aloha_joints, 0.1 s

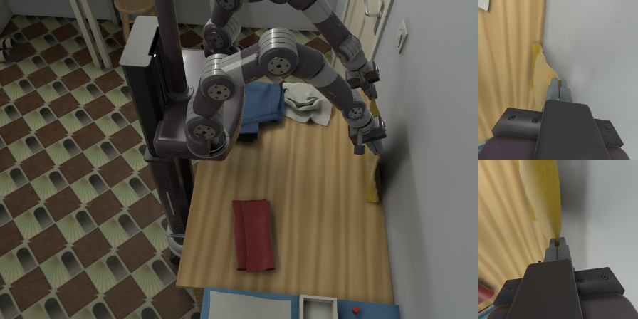R joints -5 17 30 90 -13 10 -74, 576 -155 1116, 53 0 -85, 85 0 53, 6. L joints -17 15 39 78 -31 18 134, 578 70 1116, 54 0 -84, 84 0 54, 5. Torso joints 825. Base. Camera 239 -931 2140, -6 56 -83, 100 10 -1
[-0.293, 0.267, 0.686, 1.369, -0.546, 0.309, 2.342, 0.06, -0.083, 0.302, 0.522, 1.576, -0.221, 0.182, -1.287, 0.06, 0.825, 0.000, 0.000, 0.000]

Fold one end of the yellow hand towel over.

[-0.300, 0.272, 0.653, 1.446, -0.418, 0.342, 2.235, 0.07, -0.084, 0.297, 0.514, 1.632, -0.146, 0.235, -1.357, 0.08, 0.825, 0.000, 0.000, 0.000]
